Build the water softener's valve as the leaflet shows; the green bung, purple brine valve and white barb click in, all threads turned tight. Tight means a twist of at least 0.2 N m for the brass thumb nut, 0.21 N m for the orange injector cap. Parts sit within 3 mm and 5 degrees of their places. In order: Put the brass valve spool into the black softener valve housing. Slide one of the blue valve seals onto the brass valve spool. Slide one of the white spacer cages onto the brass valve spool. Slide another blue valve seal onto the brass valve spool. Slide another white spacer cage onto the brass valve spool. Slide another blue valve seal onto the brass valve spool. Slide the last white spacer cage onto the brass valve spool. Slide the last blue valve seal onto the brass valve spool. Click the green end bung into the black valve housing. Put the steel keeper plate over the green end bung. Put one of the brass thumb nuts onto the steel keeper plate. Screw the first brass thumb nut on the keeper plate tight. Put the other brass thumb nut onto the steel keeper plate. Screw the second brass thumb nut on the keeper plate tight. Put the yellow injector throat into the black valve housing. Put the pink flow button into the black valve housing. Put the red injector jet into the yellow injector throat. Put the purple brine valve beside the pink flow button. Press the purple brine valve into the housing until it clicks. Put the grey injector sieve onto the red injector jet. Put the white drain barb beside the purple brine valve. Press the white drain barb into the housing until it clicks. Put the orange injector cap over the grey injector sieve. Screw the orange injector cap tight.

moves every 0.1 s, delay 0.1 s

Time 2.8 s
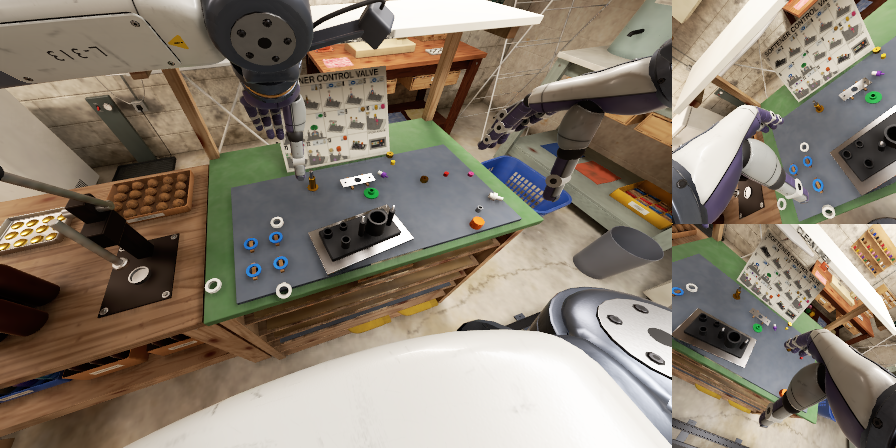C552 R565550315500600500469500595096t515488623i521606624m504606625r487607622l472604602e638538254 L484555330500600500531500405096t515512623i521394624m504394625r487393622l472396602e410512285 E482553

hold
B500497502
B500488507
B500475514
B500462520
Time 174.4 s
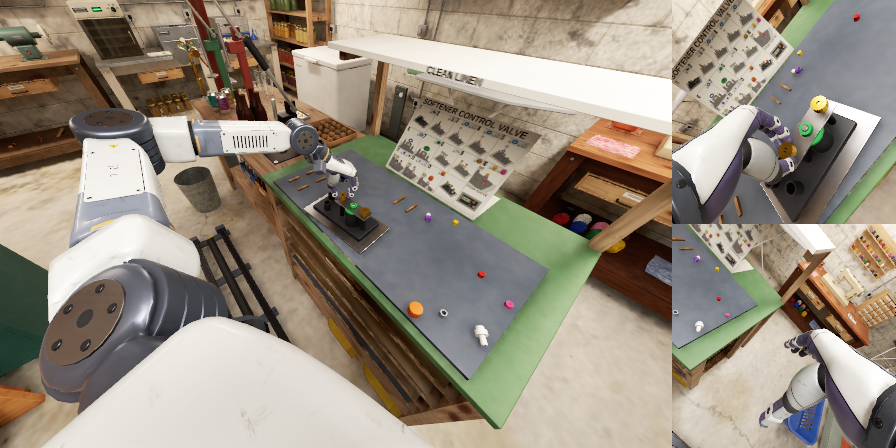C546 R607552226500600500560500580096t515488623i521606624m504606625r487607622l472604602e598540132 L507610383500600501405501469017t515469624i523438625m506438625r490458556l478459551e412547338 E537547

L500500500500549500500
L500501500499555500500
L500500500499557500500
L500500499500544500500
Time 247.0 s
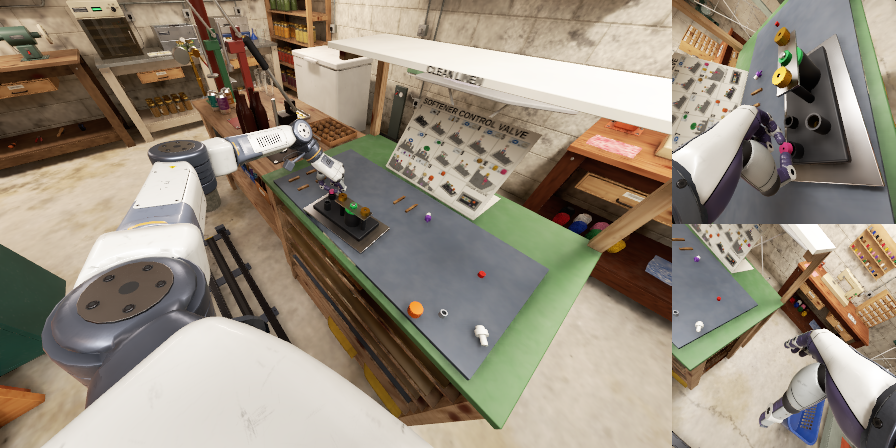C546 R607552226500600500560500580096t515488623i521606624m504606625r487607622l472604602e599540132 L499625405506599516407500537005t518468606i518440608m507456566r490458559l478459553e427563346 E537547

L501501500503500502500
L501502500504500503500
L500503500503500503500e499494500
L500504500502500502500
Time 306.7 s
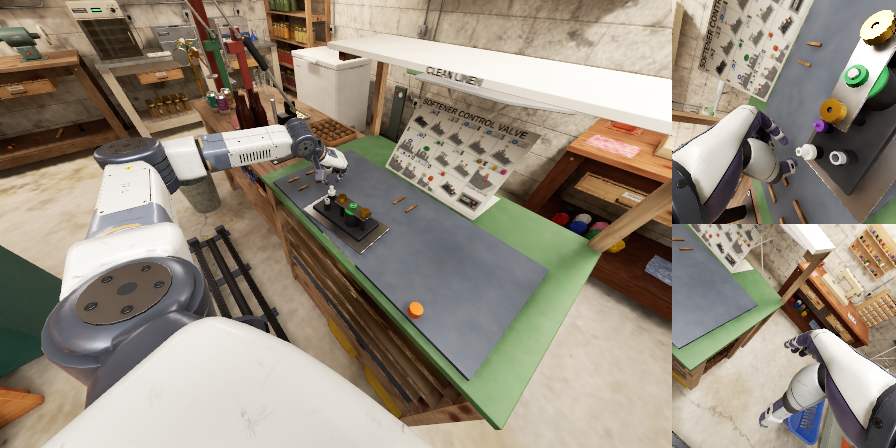C546 R607552226500600500560500580096t515488623i521606624m504606625r487607622l472604602e598540133 L498611404486594532408500460011t515472624i515434626m507457574r490460566l478461559e411559339 E537547

B510538485
B512547483
B513554480
B513560478
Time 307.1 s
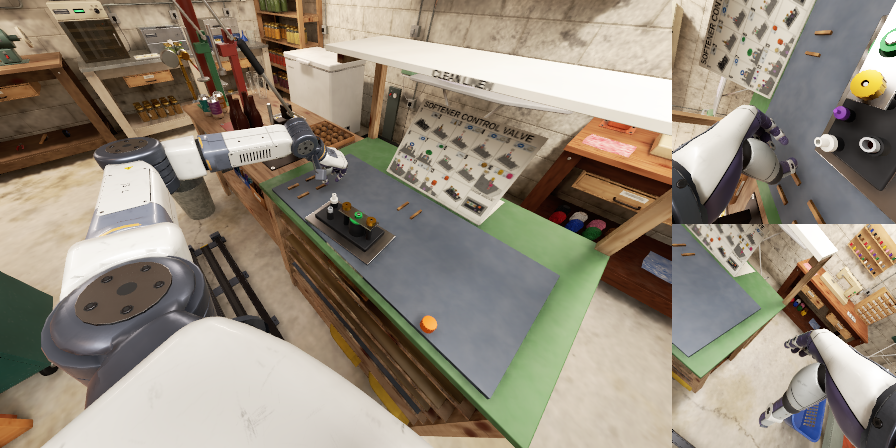C546 R607552226500600500560500580096t515488623i521606624m504606625r487607622l472604602e598540132 L498611404486594531408500460011t515472624i515434626m507457574r490460566l478461559e412559339 E537547

B513564475
B513567474
B512569474
B510571474
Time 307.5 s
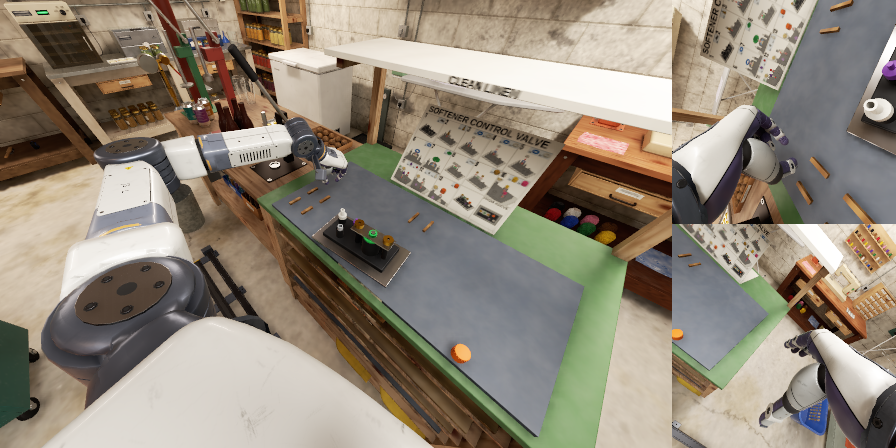C546 R607552226500600500560500580096t515488623i521606624m504606625r487607622l472604602e599540132 L498611404486594531408500460011t515472624i515434626m507457574r490460566l478461559e412559338 E537547

B509569475
B508566476
B505560478
B504555480
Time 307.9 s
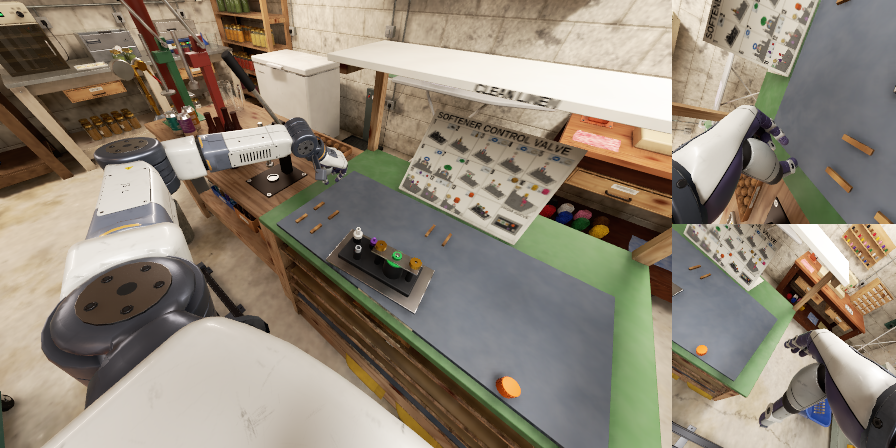C546 R607552226500600500560500580096t515488623i521606624m504606625r487607622l472604602e599540132 L498612404486594531408500460011t515472624i515434626m507457574r490460566l478461559e413559338 E537547

B503548482
B502540485
B501531488
B500521492
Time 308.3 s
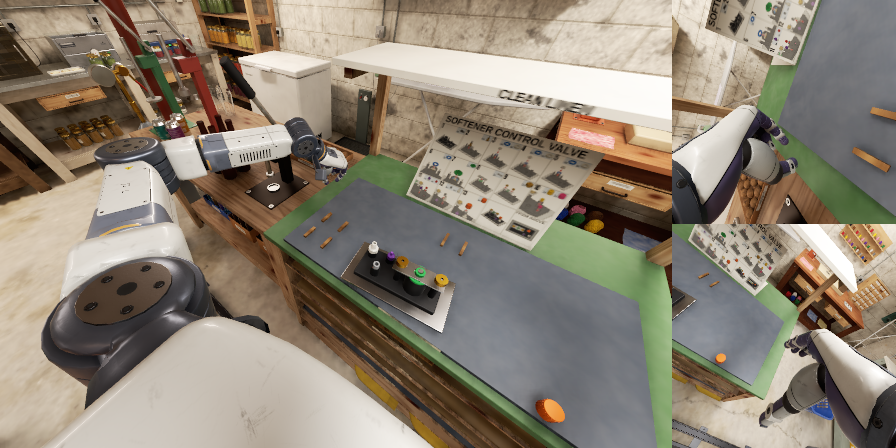C546 R607552226500600500560500580096t515488623i521606624m504606625r487607622l472604602e599540132 L498612404486594531408500460011t515472624i515434626m507457574r490460566l478461559e413559338 E537547

B500511496
hold
hold
hold
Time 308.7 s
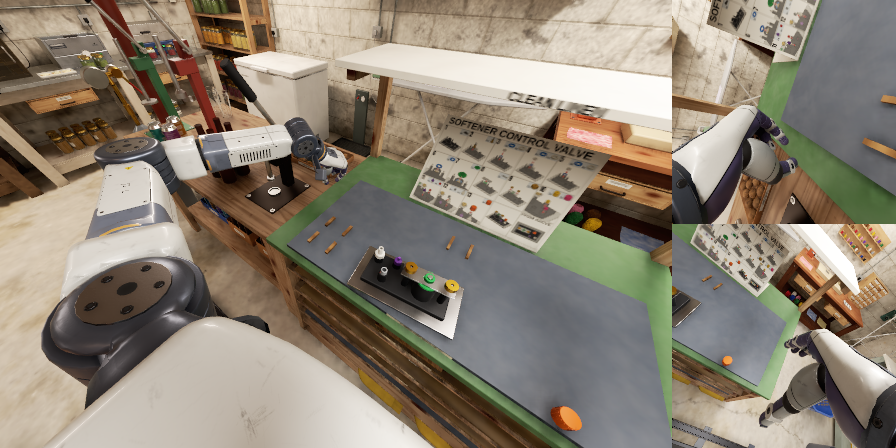C546 R607552226500600500560500580096t515488623i521606624m504606625r487607622l472604602e599540132 L498612404487594531408500460011t515472624i515434626m507457574r490460566l478461559e413559338 E537547

hold
hold
E497501
E480504
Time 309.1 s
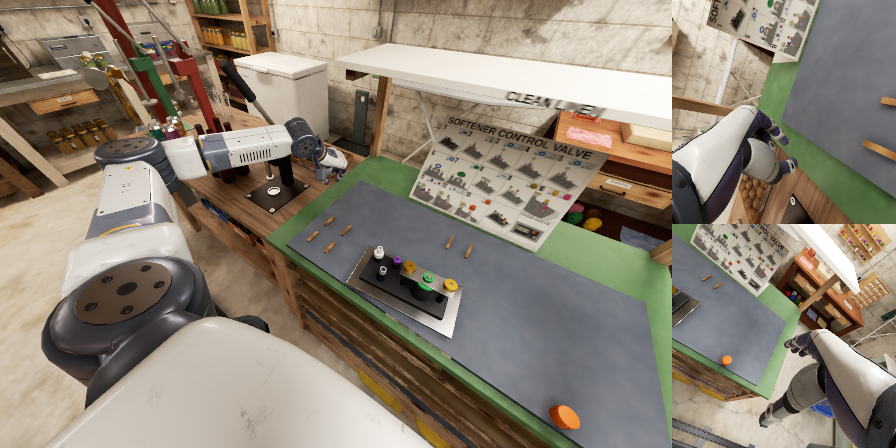C546 R607552226500600500560500580096t515488623i521606624m504606625r487607622l472604602e599540132 L498611404486594531408500460011t515472624i515434626m507457574r490460566l478461559e412559338 E537547

E450510
E416518
E387524
E371527
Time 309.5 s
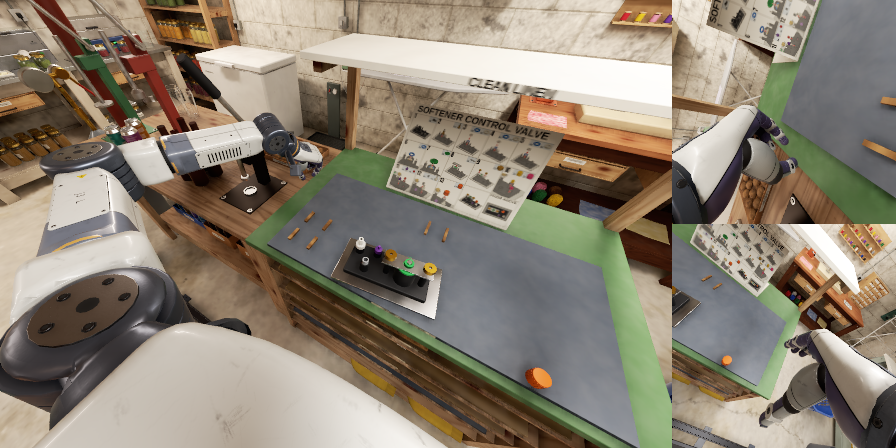C548 R606551244500600500546500589096t515488623i521606624m504606625r487607622l472604602e613539149 L470611402482594529416500446011t515472624i515434626m507457574r490460566l478461559e396558323 E528549

E372526
E389523
E422516
hold
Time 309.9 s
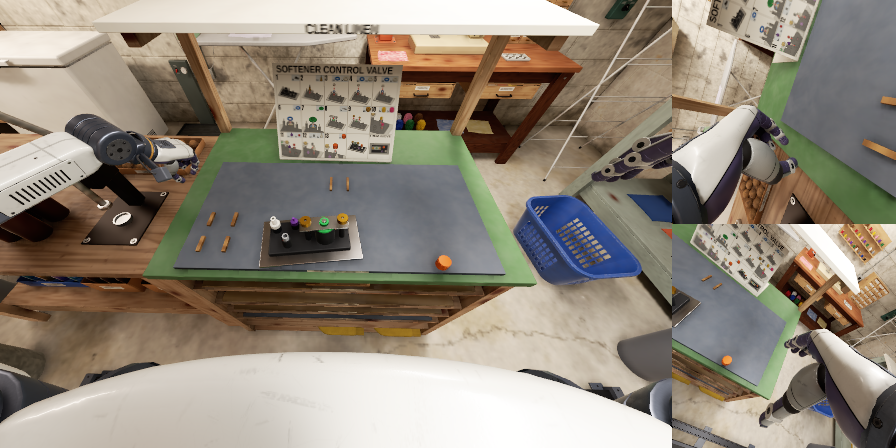C554 R585549296500600500496500600096t515488623i521606624m504606625r487607622l472604602e639537218 L389609364470594516454500411011t515472624i515434626m507457574r490460566l478461559e364556259 E498555

hold
hold
hold
hold
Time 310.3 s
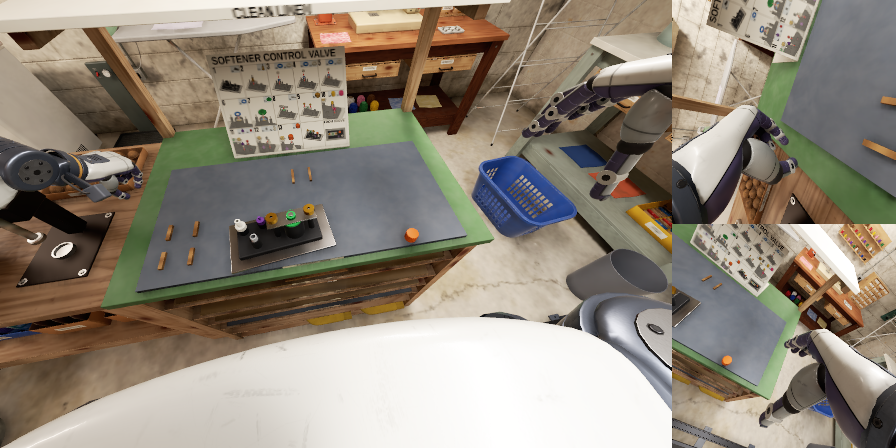C556 R575549308500600500481500598096t515488623i521606624m504606625r487607622l472604602e639537239 L370608346468594511468500405011t515472624i515434626m507457574r490460566l478461559e361556239 E489557

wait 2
Lt499501500i500498500m500500501
Lt499509502i500488502m499499512
Lt499524502i502475502m498487534
Lt500534499i506468499m497459546
Lt501531497i507473497m500441537
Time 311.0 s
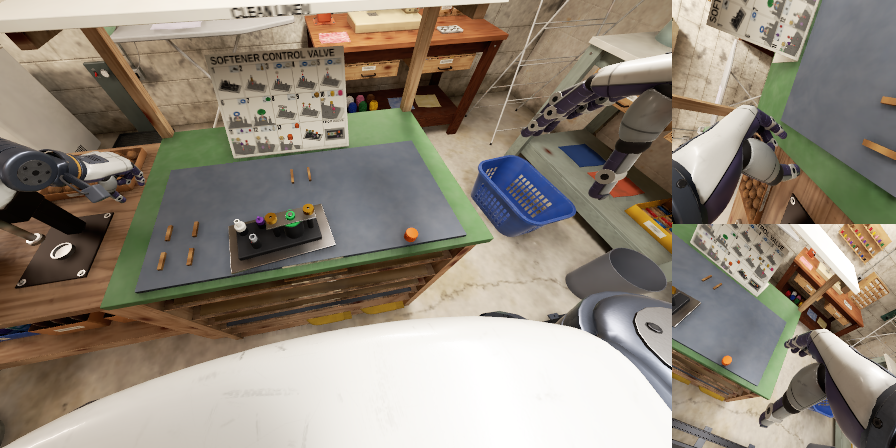C556 R575549308500600500481500598096t515488623i521606624m504606625r487607622l472604602e639537239 L370608346468594511468500405038t514487627i516416628m505452599r490460566l478461559e361556238 E489557

Li507484497m502456517
Lm502475502
Lm501490499
Li500499500
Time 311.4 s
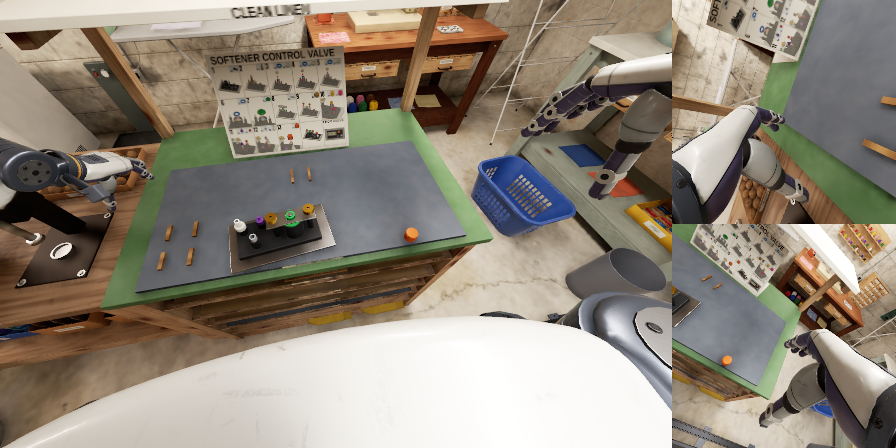C556 R575549308500600500481500598096t515488623i521606624m504606625r487607622l472604602e639537239 L370608346468594511468500405096t515512623i524395624m506400626r490460566l478461559e361556238 E489557

L505499499500501500500t500489501i500515501m500512500
L514497498500503500500i500515501m500512500
L529494497500506500500t500486501i500512500m500512500
L543491495500510500500t499488500i500510500m500512500
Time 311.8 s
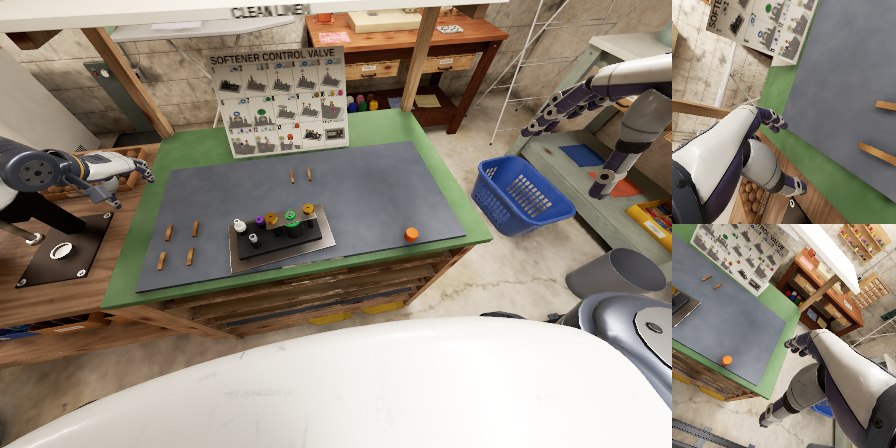C556 R575549308500600500481500598096t515488623i521606624m504606625r487607622l472604602e640537239 L374607346468594512466500406080t515502624i524409626m506406625r490460566l478461559e361555238 E489557

L555489494500512500500t500488500i500512500m500512500
L562488492500514500500t500488500i500512500m500512500
L566487492500515500500t500498500i500499500m500501500l501500500
L566487492500515500500t500494500i500501500m500503500r500500499l501500499e503497518
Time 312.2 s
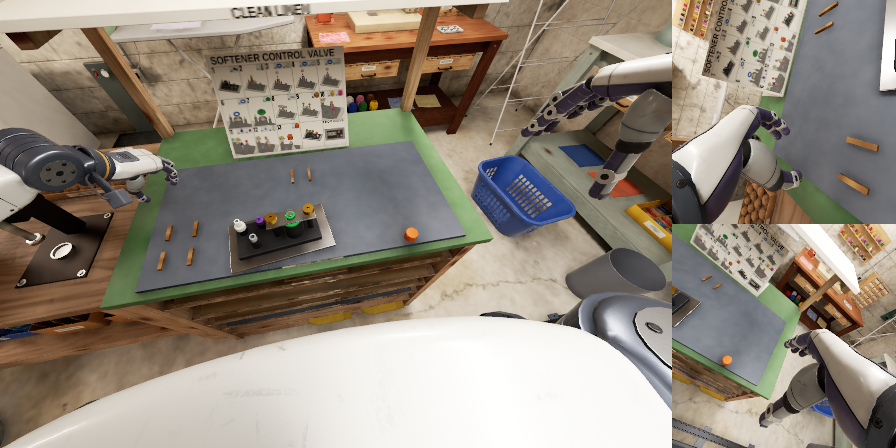C556 R575549308500600500481500598096t515488623i521606624m504606625r487607622l472604602e639537239 L396603343470594517450500413052t515488625i524421626m506420625r490460566l478461559e362556240 E489557

L567488492499515499500t500497500i500504500m500505500r500500501l501500500
L566489492499515499500i500505500m500505500
L566489492500515499500t500500499i500501500m500501500r500500501l500500501
L566490492500515500500t500494499i500502499m500502499r500500499l500500499
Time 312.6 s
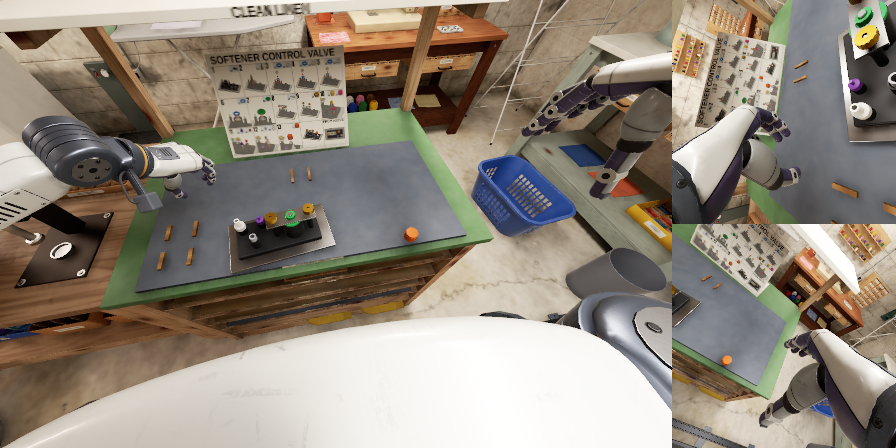C556 R575549308500600500481500598096t515488623i521606624m504606625r487607622l472604602e639537239 L422598340474594523433500425046t515485625i524423626m506423625r490460566l479461559e363555249 E489557

L567491492500515500500t500498500i500501500m500501500r500500499l500500501
L567491492500515500500t500497500i500503500m500502500l501500500e520498543
L567492492500515500500t500501500i500500501m501500500l500500501e521497543
L567492492500515500500
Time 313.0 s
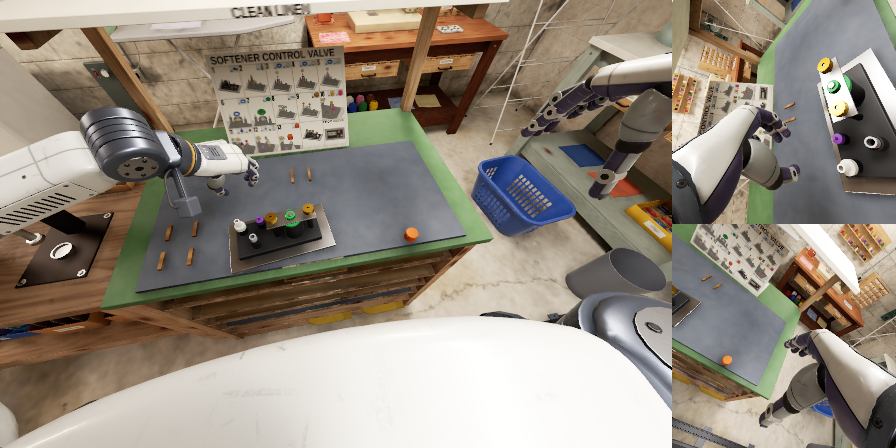C556 R575549308500600500481500598096t515488623i521606624m504606625r487607622l472604602e640537239 L446595338479594527421500438043t515482624i524424625m506424625r490460566l479461560e369556264 E489557

L567495492499515499500t500501500i500499500
L567495493500515499500
L567499492500515500500
L568502492500515500500e542499542
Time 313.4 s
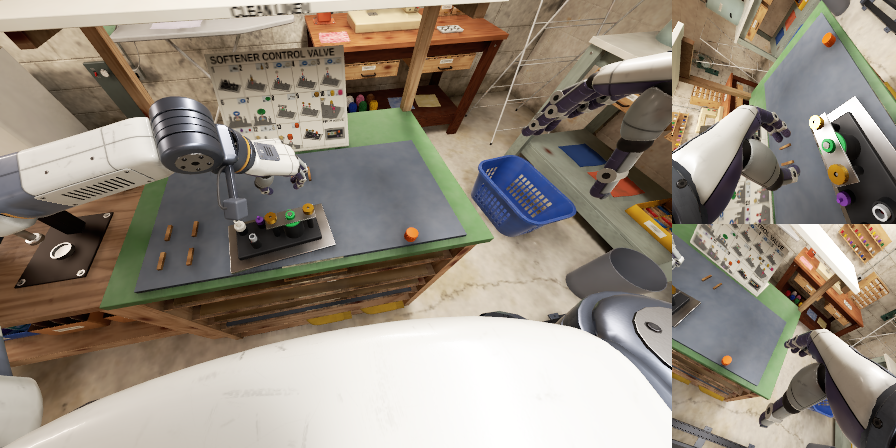C556 R575548308500600500481500598096t515488623i521606624m504606625r487607622l472604602e640537239 L476592334485594531409500458043t515482624i524424626m507424625r490460566l479461560e381555282 E489557

L567507492500515499500
L566511492500515499500
L564518492500515500500
L562524493500514500500
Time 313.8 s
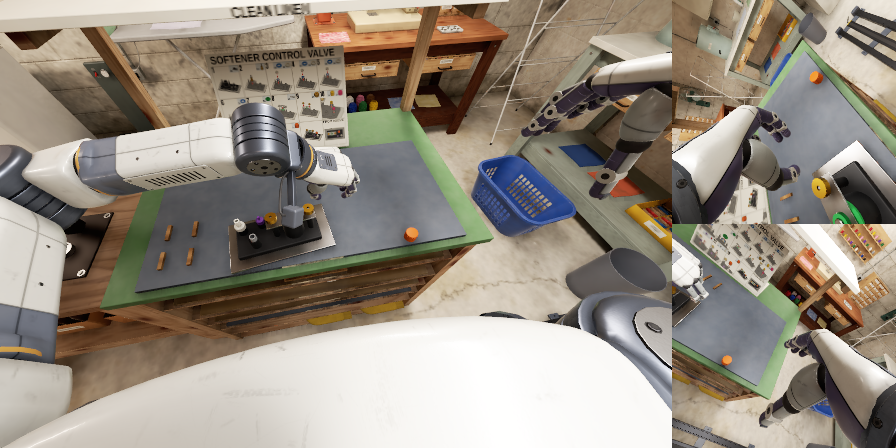C556 R575549308500600500481500598096t515488623i521606624m504606625r487607622l472604602e639537239 L499594332491594533403500475043t515482624i524424626m507424625r490460566l479461560e399556298 E489557

L561529493500514499500
L559532493500513499500
L559534493500514499500e551517513
L558534493501513499500
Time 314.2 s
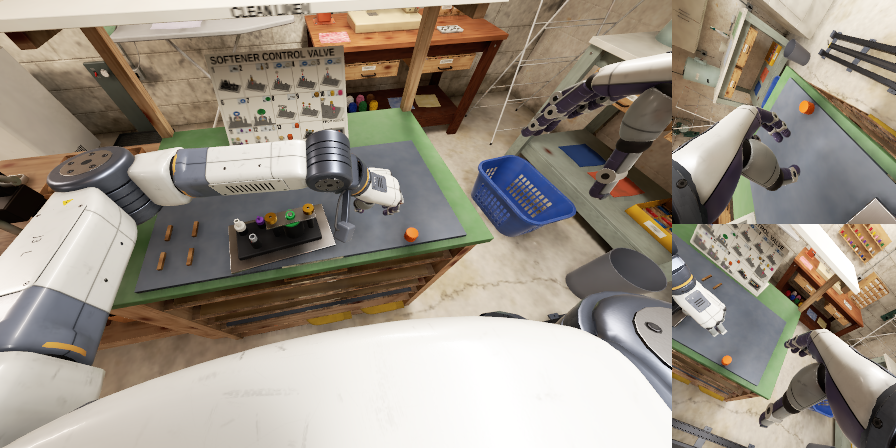C556 R575549308500600500481500598096t515488623i521606624m504606625r487607622l472604602e640537239 L527607328498594533400499496043t515482624i524424626m507424625r490460566l479461560e419563307 E489557

L554531494501512499500
L548528495500511499500
L536521497500508499500
L523517498501505500500
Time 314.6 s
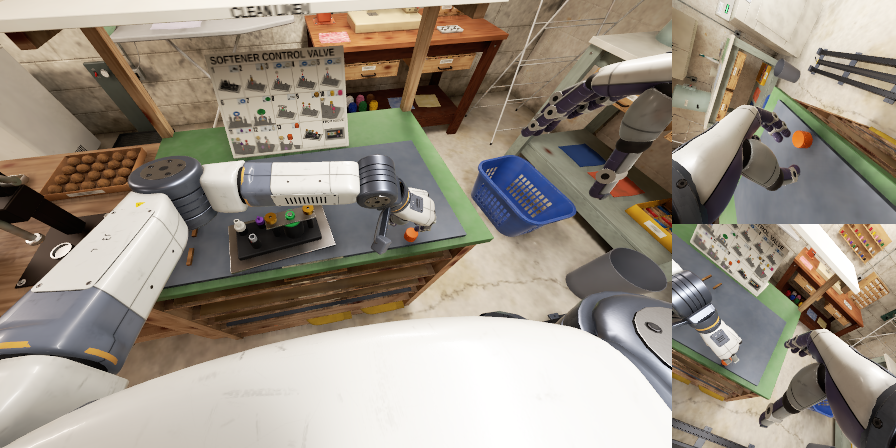C556 R575549308500600500481500598096t515488623i521606624m504606625r487607622l472604602e639537239 L546617326503594534401500511043t515482624i524424626m507424625r490460566l479461560e438569309 E489557

L511510499501503500500e511512497
L503505500
hold
hold
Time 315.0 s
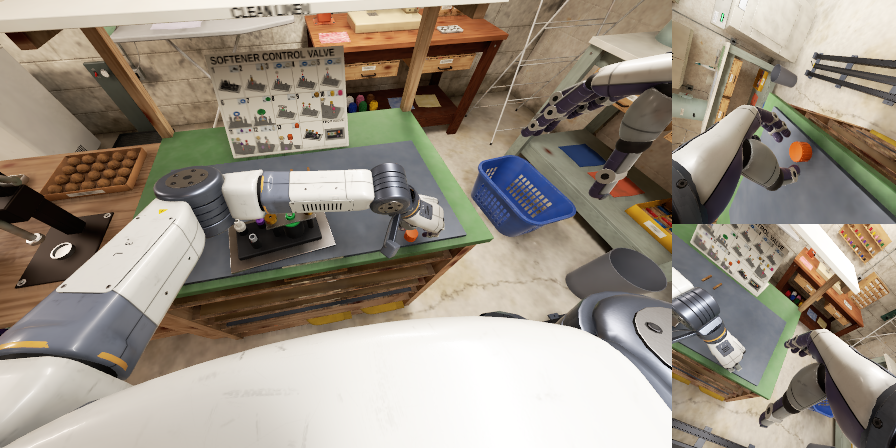C556 R575549308500600500481500598096t515488623i521606624m504606625r487607622l472604602e639537239 L552622326505594534401499516043t515482624i524424626m507424625r490460566l479461560e445574308 E489557

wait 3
L500500500
L500500499
hold
hold
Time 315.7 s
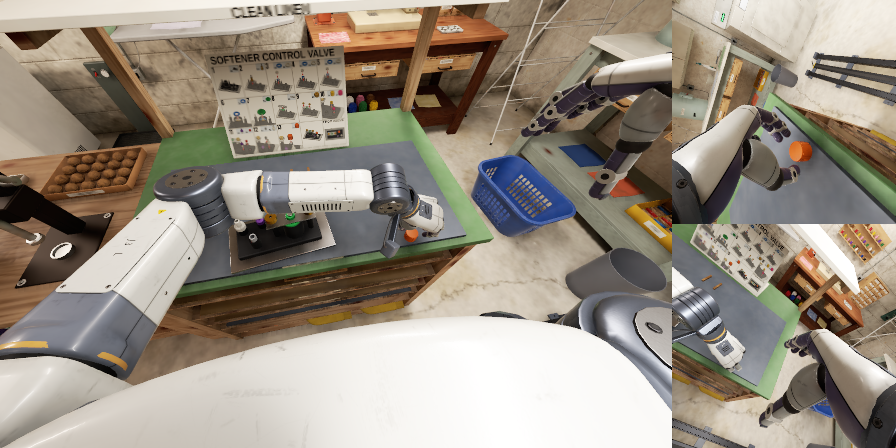C556 R575549308500600500481500598096t515488623i521606624m504606625r487607622l472604602e639537239 L552622325505594534401500516043t515482624i524424626m507424625r490460566l479461560e445574308 E489557

hold
L501508501
L502515501
L502519500
L501515499e501517494
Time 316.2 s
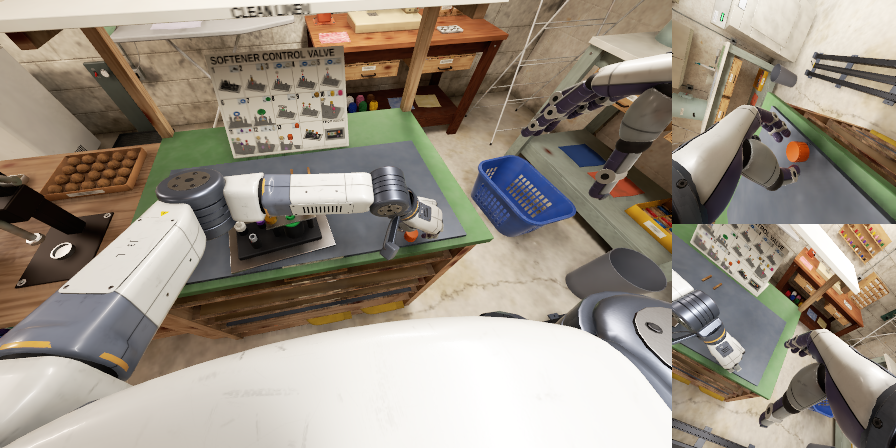C556 R575549308500600500481500598096t515488623i521606624m504606625r487607622l472604602e639537239 L552625326505594534401500516043t515482624i524424626m507424625r490460566l479461560e445575308 E489557

L500510499e500513495
hold
hold
hold
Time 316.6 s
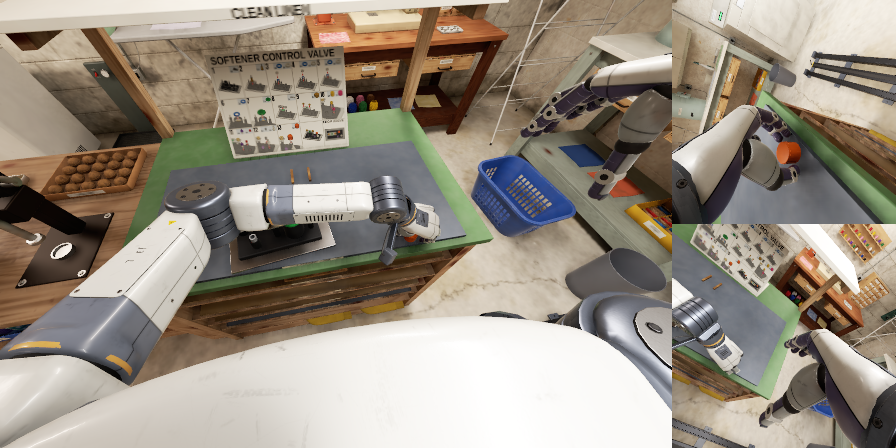C556 R575549308500600500481500598096t515488623i521606624m504606625r487607622l472604602e639537239 L553630326505594534401500516043t515482624i524424626m507424625r490460566l479461560e445580306 E489557

Lt500495501i500506500m499504501
hold
Li500506500m500505500
Lt500495500i500506500m500506500
Lt500494500i500506500m500506500
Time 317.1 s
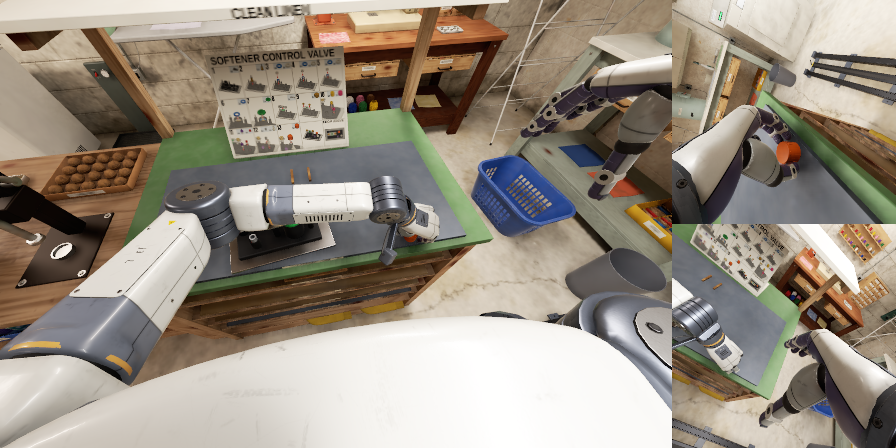C556 R575549308500600500481500598096t515488623i521606624m504606625r487607622l472604602e639537239 L553630325505594534401500516034t515478625i524430626m506428626r490460566l479461560e445580306 E489557

Lt500494500i500506500m500505500
Lt500499500m500501500
Lt500493498i499503499m500503499l500500499
Lt501487497i499505498m500506498r500500497l500500497
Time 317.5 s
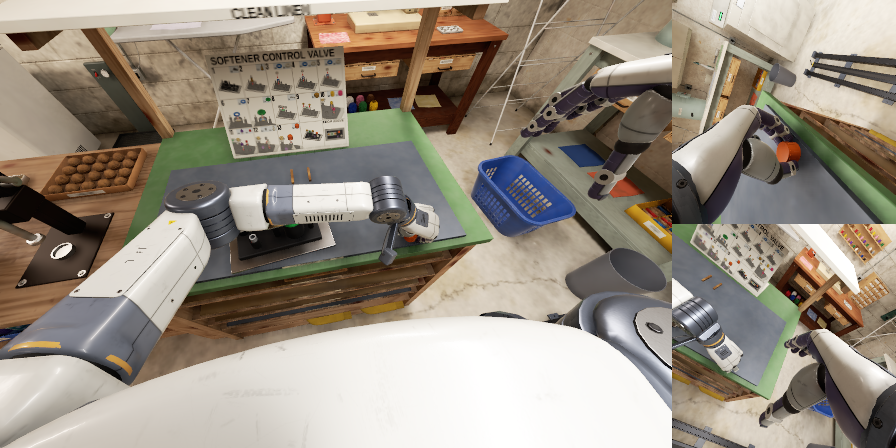C556 R575549308500600500481500598096t515488623i521606624m504606625r487607622l472604602e639537239 L553630325505594534401500516027t515475625i524435626m506432626r490460566l479461560e445580306 E489557

Lt501483495i499507497m500507497l501500497
L500499500r500500497
L500494500t501484496i499509498m500508497r500500497l501499497
L499487500
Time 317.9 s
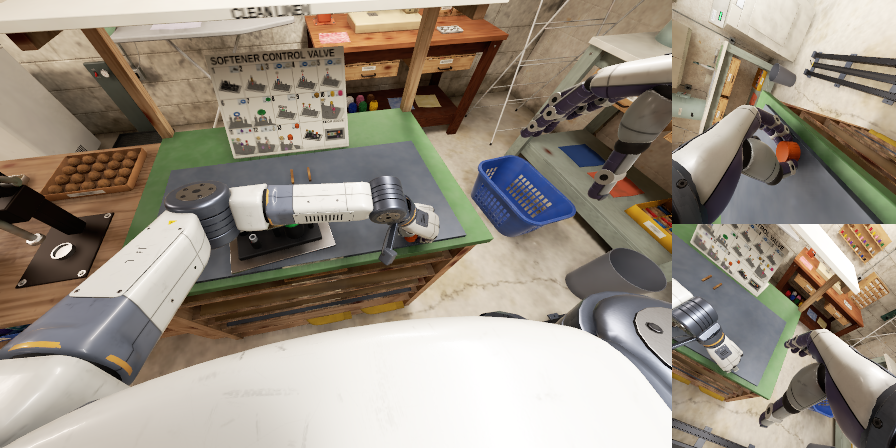C556 R575549308500600500481500598096t515488623i521606624m504606625r487607622l472604602e639537239 L553630325505594534401500516025t515474624i524435625m506433625r490460563l479461557e445580306 E489557

L492482500r500500497
L483480499r500500497l500500498
L468478497
L455474496t502484496r500499497l500500498
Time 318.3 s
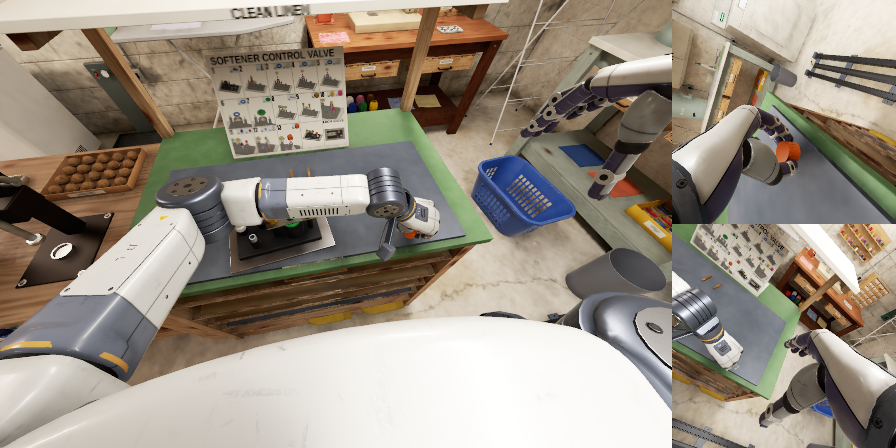C556 R575549308500600500481500598096t515488623i521606624m504606625r487607622l472604602e639537239 L549623325505594534401500516025t515474625i524435626m507433625r490460559l479460554e442577307 E489557

L444472495
L440472495499500500500
L439472494r499499499l500499499
L440472494e441481482
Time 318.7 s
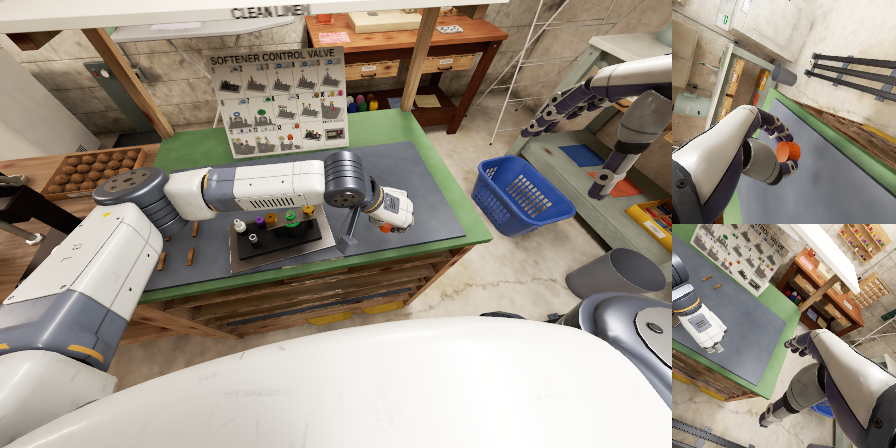C556 R575549308500600500481500598096t515488623i521606624m504606625r487607622l472604602e639537239 L530613323506594534401500516025t515474625i524435626m507433625r490459557l479460552e422572306 E489557

L438473494e442480477
L438475494r500498499l500499499e444481472
L437477494e445483466
L436479494
